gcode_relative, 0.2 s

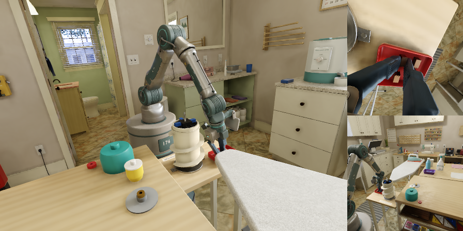R 556 8 22, 5 20 -98, 24 95 20, 12. Camera 947 -611 481, -71 62 -34, 68 73 -9

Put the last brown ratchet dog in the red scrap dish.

G91 G1 X0.0 Y0.0 Z0.0 A0.0 B0.0 C0.0 S27.2
